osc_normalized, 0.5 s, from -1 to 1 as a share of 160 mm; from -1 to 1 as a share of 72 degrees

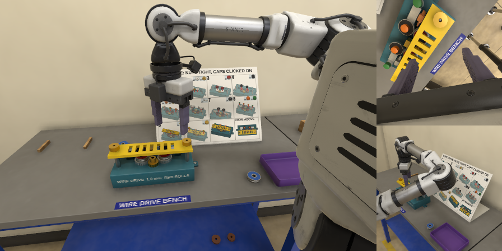R 559 185 193, 1 -1 -100, -67 -74 0, 74. Base. Camera 143 184 412, 88 -9 -47, -11 -99 -1

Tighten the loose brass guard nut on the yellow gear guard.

[-0.029, 0.042, 0.016, 0.000, 0.000, 0.000, -1.00, 0.000, 0.000, 0.000]
